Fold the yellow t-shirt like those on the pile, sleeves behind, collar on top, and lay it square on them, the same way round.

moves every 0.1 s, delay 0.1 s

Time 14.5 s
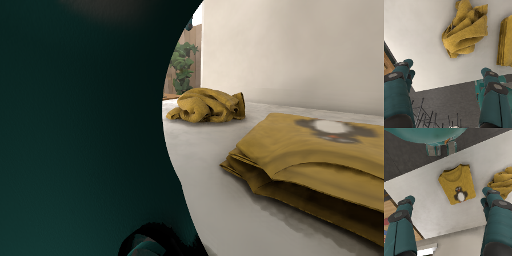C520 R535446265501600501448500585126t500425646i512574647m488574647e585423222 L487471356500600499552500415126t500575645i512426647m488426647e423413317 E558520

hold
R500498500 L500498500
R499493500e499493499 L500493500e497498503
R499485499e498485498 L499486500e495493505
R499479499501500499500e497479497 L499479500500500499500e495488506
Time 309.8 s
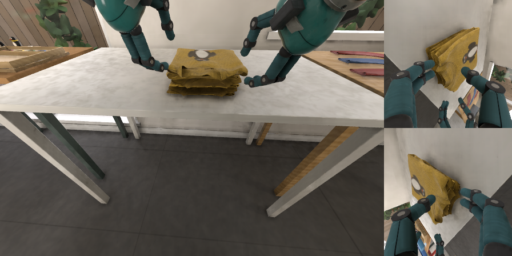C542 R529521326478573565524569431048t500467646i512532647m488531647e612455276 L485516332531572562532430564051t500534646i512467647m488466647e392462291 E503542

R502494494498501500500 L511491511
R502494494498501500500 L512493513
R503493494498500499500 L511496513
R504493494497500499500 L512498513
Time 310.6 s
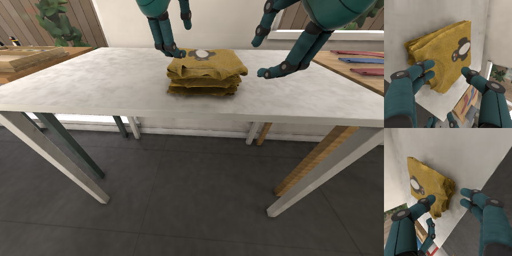C542 R532514320480578559524562426048t500467646i512532647m488531647e615447273 L494514342531572562532430564051t500534646i512467647m488466647e401463297 E503542

R505490493496500499500 L499516502
R504493494497500499500 L497516501e498506498
R502496496497500499500 L496513500
R502497498 L496508500
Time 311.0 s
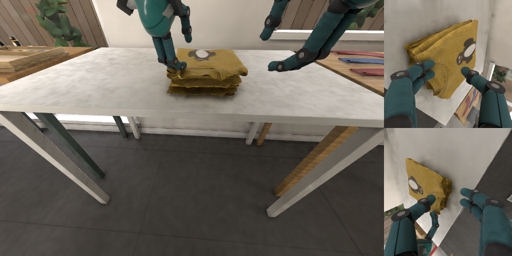C542 R534512317481581555525558423048t500467646i512532647m488531647e616444270 L493521343531572562532430564051t500534646i512467647m488466647e401466296 E503542

L497506500
hold
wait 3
L500501500
L500504500
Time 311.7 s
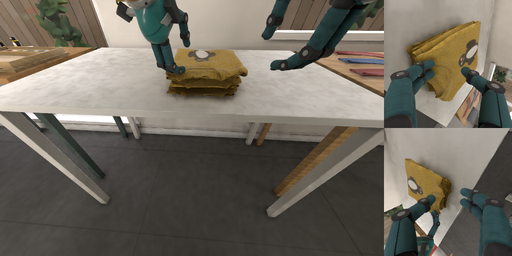C542 R534511317481582555525558422048t500467646i512532647m488531647e616443270 L492523343531572562532430564051t500534646i512467647m488466647e401467296 E503542

L500506500
L500506500
L500505500
L500506500i500499500
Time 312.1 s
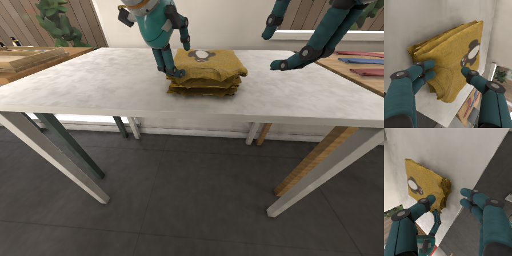C542 R534511317481582555525558422048t500467646i512532647m488531647e616443270 L492525343531572562532430564050t500534646i512467647m488467647e401469296 E503542

L499506500
L500499500m500498500
Lm500497500
Li500497500
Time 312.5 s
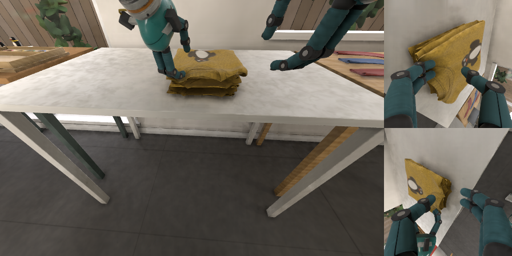C542 R534511317481582555525558422048t500467646i512532647m488531647e616443270 L492525343531572562532430564050t500534646i512467647m488467646e401469296 E503542

Lm500499500
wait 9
L500495500
L499489500
L499483498499500500500
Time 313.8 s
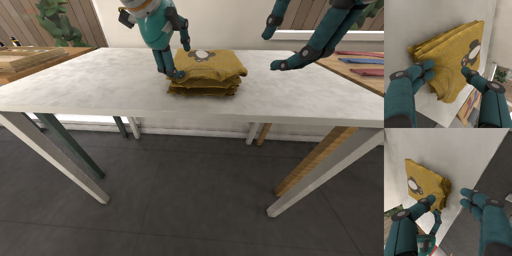C542 R534511317481582555525558422048t500467646i512532647m488531647e616443270 L492524343531572562532430564052t500534646i512466646m488466646e400468296 E503542

L498479495i500500501
L494480491498500501500i500501500
L490483487497500502500i500501500
L488487484497500502500
